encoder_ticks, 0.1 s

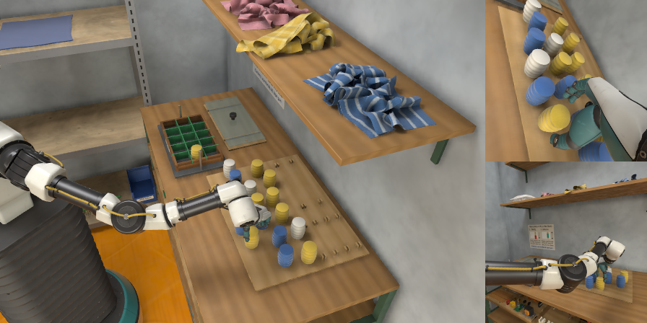R joints 37 69 48 81 -78 -50, 403 -717 87, 0 0 -100, 98 19 0, 68, tips 15 5 124, 24 89 126, 7 88 125, -10 40 66, -22 39 59. Torso joints 319. Base. Camera -306 -1186 1116, 62 44 -65, 59 -81 0
2469,2833,2596,2968,1160,1477,68,15,5,124,24,89,126,7,88,125,-10,40,66,-22,39,59,319,0,0,2048

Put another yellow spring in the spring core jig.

2464,2820,2577,2965,1176,1457,60,15,10,124,24,86,126,7,83,125,-10,40,66,-22,39,59,319,0,0,2048
